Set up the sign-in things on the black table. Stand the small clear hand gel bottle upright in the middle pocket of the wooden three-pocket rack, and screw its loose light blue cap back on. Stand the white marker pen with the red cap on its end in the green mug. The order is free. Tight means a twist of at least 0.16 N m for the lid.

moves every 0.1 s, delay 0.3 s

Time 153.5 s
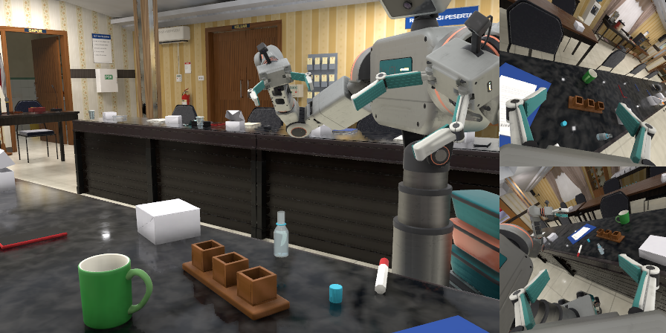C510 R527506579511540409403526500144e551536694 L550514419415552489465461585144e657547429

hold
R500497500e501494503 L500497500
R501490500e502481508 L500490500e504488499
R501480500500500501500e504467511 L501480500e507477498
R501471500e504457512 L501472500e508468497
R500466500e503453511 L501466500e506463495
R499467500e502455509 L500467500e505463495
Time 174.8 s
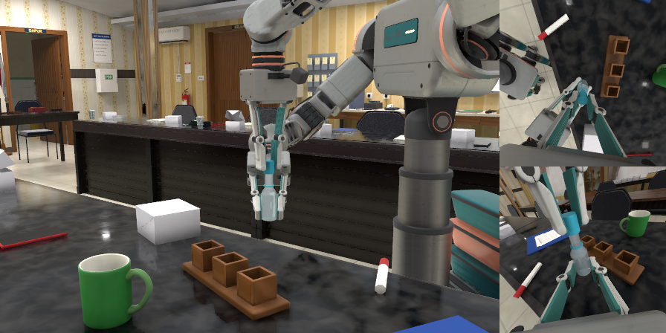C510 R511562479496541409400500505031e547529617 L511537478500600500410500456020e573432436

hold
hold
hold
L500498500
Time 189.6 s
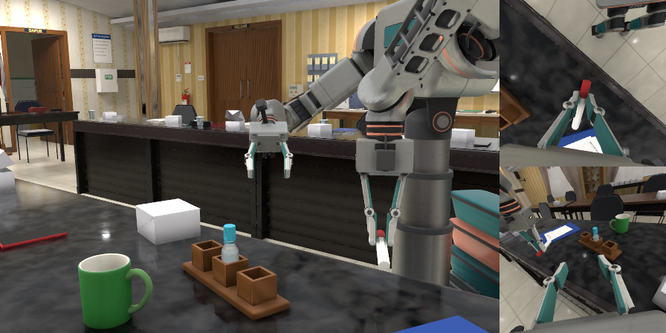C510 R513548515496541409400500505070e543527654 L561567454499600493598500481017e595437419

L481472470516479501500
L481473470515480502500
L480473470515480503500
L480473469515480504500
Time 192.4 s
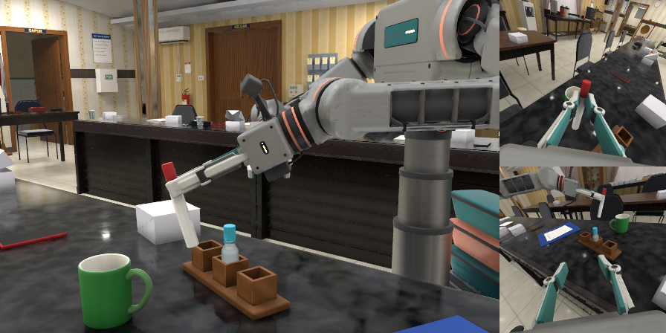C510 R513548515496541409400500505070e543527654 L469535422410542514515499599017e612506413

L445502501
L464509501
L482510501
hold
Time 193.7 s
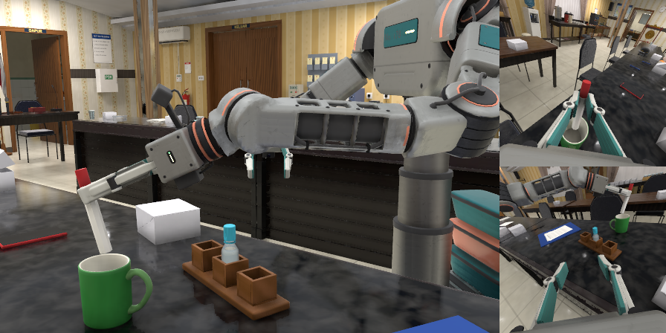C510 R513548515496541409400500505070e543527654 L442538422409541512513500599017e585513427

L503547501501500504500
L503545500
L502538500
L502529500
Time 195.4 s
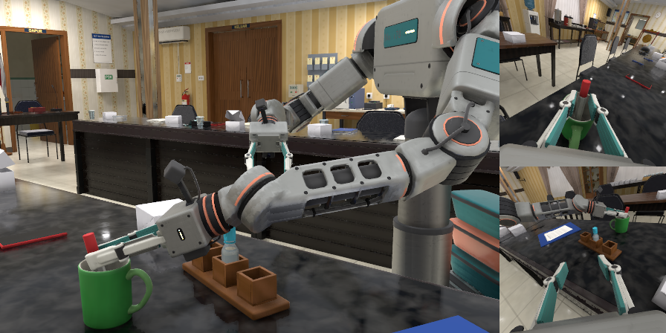C510 R513548515496541409400500505070e543527654 L443563423408536513514500599028e584526437

L511490498
L521480497
L531469496
L538460496e546482465
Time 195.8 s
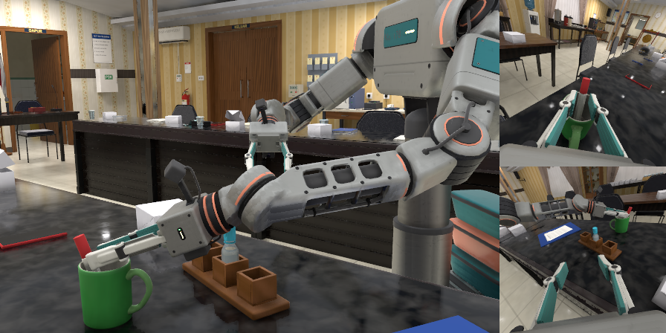C510 R513548515496541409400500505070e543527654 L444563422408536513513500599028e586526436

L539455497e547478466
L535456498500501500532
L527463499
L519474500
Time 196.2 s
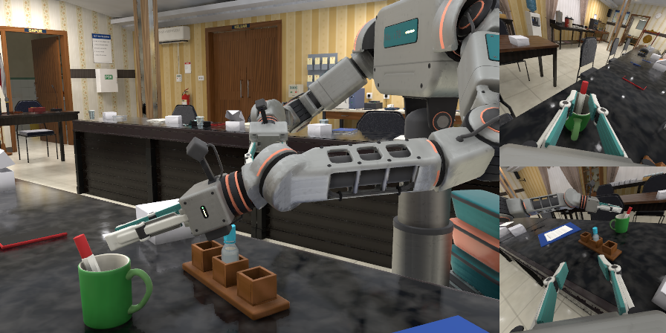C510 R513548515496541409400500505070e543527654 L455551421407536512513500599028e599520425

L510485500
hold
hold
L500499500
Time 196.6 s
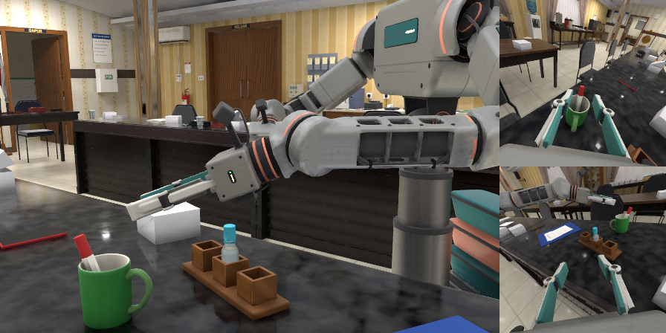C510 R513548515496541409400500505070e543527654 L462542420408536512513500599058e606515419

hold
hold
hold
hold
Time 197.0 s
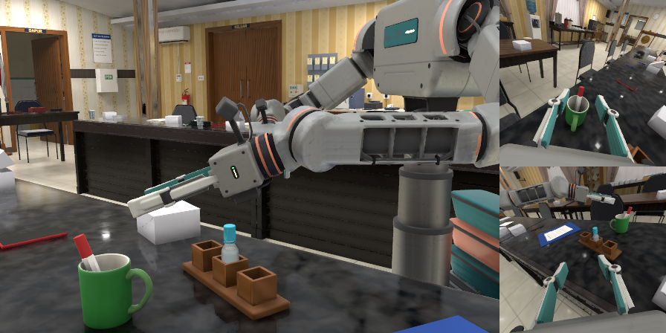C510 R513548515496541409400500505070e543527654 L463541420408536513514500599060e608514418

hold
hold
hold
hold
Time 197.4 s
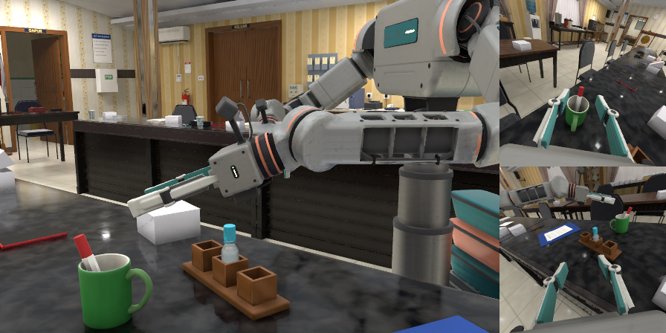C510 R513548515496541409400500505070e543527654 L463541420408536513514500599060e608514418

done
